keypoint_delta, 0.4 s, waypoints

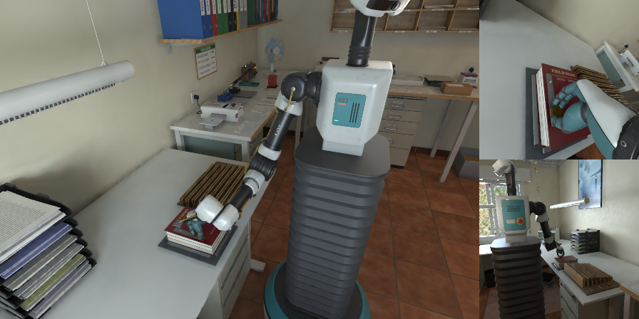R -194 767 740, -1 100 0, -56 -1 83, 21, tips 12 27 125, 24 63 125, 6 64 125, -10 43 56, -22 41 51. Base. Camera 864, -2 51 86, 100 4 0

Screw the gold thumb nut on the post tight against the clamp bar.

R498501501527499513477499485t502496500i500507500m500507500r500499505l500498505 B500500500
